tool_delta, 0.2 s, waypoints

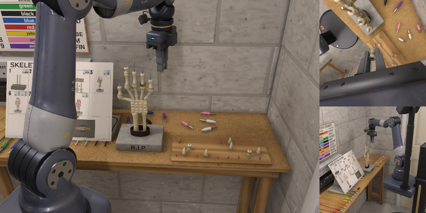R 4 356 873, 0 100 0, 48 0 88, 14. Base. Camera 674, 0 50 87, 100 1 0

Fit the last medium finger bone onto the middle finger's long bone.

R545492470500501500486 B500500500
